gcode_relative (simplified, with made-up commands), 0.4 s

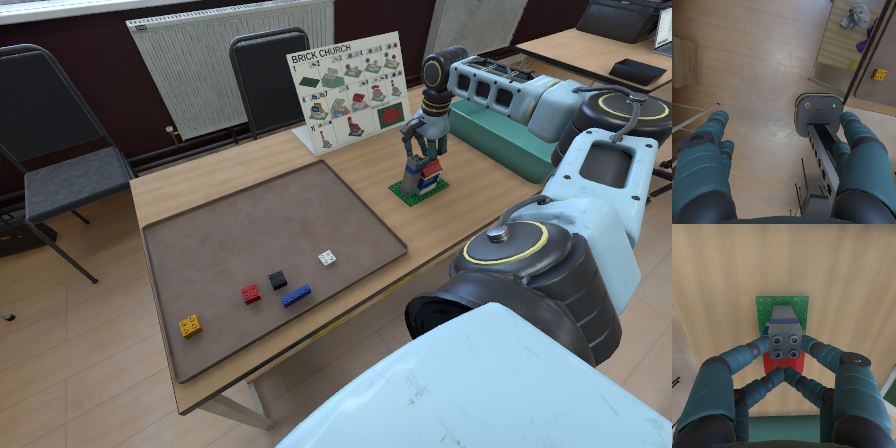R 376 -627 122, 2 -8 -100, 98 -18 3, 24, tips 18 -19 130, 19 21 130, -19 5 125, -19 -5 125. L 396 340 314, 0 0 -100, 0 -100 0, 112, tips 19 66 131, 19 -66 131, -19 -66 131, -19 66 131. Head -44 50. Camera 105 -52 557, 46 -45 -77, -70 -72 0

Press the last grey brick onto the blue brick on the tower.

T1 G91 G1 X0.4 Y-1.0 Z5.3 A0.2 B0.0 C0.0 S35.8
T1 M100 (thumb) 0.1 -31.8 11.1
T1 M100 (index) 0.0 44.1 21.7
T1 M100 (middle) 0.0 31.3 16.2
T1 M100 (ring) 0.0 -31.0 16.3
T2 G91 G1 X0.6 Y-1.4 Z0.2
